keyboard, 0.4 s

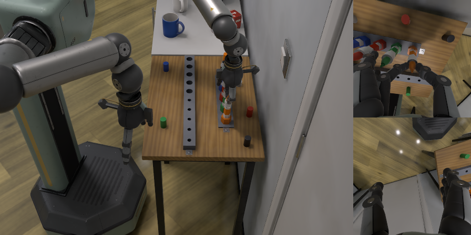R -126 895 764, 0 100 0, 25 0 97, 126, tips 0 -75 145, 23 74 147, 0 74 147, -23 74 147. L 180 1023 1069, -1 100 0, 9 0 -100, 10, tips 0 15 144, 23 -78 145, 0 -13 146, -23 -80 144. Base. Camera 1156, -1 73 69, 100 1 0

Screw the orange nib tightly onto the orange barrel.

L> e49 x10 ring 0 2 2
